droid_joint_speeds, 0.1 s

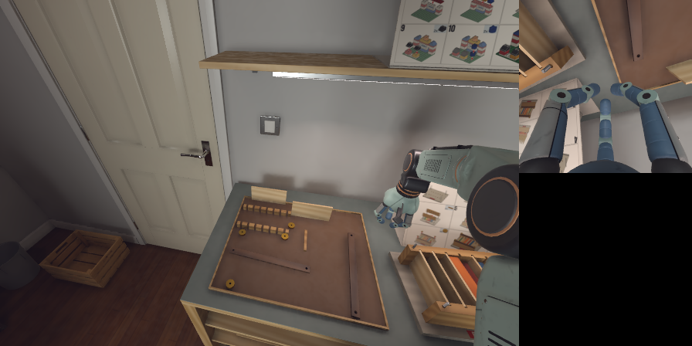R joints 9 38 77 0 53 -49, 612 -95 1014, 12 -3 -99, 76 64 7, 19, tips 0 -18 146, 15 9 147, -15 9 146. Torso joints 307. Base. Camera 55 229 1574, 78 18 -60, 22 -98 0

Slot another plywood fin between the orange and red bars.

[-0.37, 0.17, -0.34, -0.07, 0.18, 1.03, 0.86, 0.000, 0.000, 0.000, 0.000, 0.000, 0.000, 0.000, 0.000, 0.000, 0.000, 0.000, 0.000, 0.00]
